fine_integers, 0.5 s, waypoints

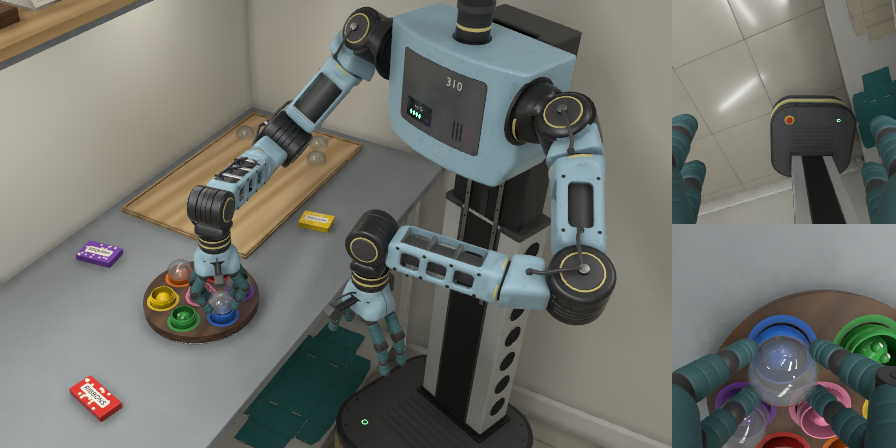R 508 -161 64, 0 0 -100, 89 -46 0, 33, tips 19 -25 131, 19 25 130, -19 24 130, -19 -24 131. L 411 151 135, 0 0 -100, 0 -100 0, 112, tips 19 66 131, 19 -66 131, -19 -66 131, -19 66 131. Base. Camera 1042 808 1051, -52 -61 -59, -77 64 2
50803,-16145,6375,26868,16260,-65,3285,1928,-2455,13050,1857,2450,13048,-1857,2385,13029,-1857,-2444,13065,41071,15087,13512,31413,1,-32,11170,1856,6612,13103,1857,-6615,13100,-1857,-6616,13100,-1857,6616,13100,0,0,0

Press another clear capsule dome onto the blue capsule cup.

50705,-16067,3999,26870,16261,-35,1818,1890,-1580,12816,1857,1095,12670,-1857,1021,12649,-1857,-1150,12710,41047,15101,13522,31409,1,-35,11170,1857,6612,13103,1857,-6616,13100,-1857,-6616,13100,-1857,6616,13100,6,2,-1
